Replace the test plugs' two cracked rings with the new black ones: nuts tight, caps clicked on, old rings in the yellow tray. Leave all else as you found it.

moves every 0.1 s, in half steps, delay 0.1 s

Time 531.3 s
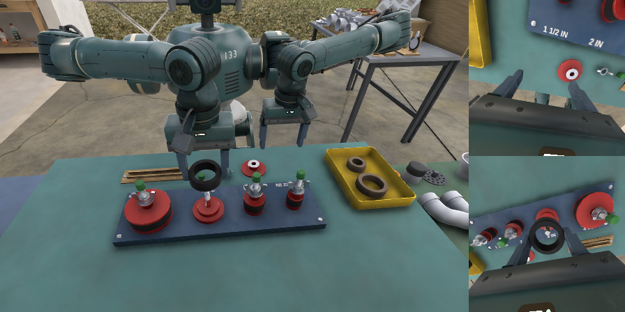C541 R491586331500600500401500490063e424539365 L536599373500600500401500490091e601537410

R498552504
R498572502
R500576500
R500566500
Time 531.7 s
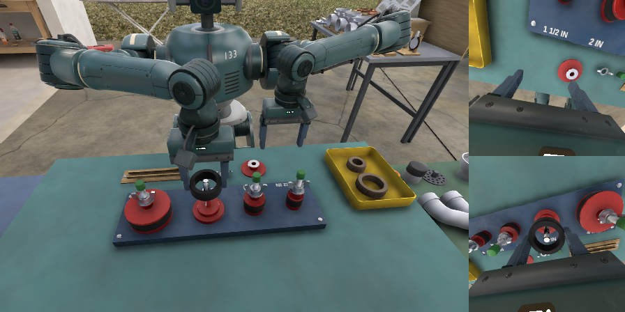C541 R491596331500600500401500490065e422543364 L536599373500600500401500490091e601537410

R500546500
R500532500
R500522500
R500512500
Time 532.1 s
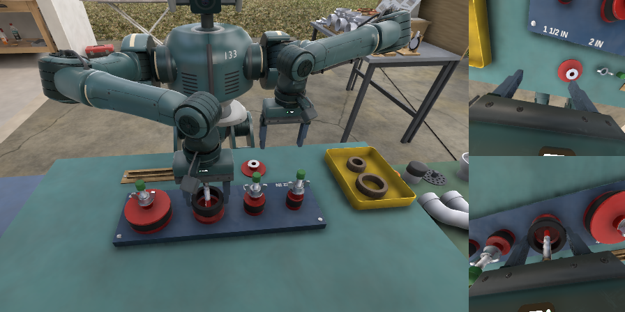C541 R491608332500600500401500490069e422549362 L536599373500600500401500490091e601537410

hold
hold
hold
R500502500
R500506500
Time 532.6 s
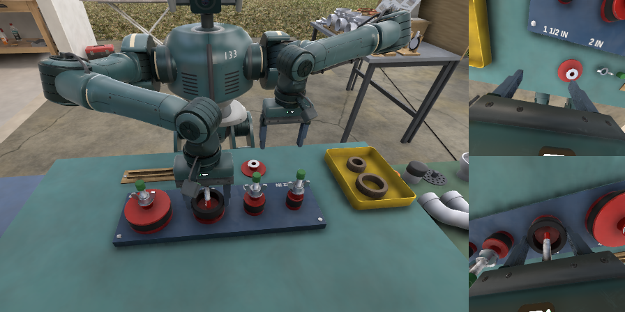C541 R491609332500600500401500490071e422550362 L536599373500600500401500490091e601537410

R500506500
R500502500500500500516
R500500500
hold
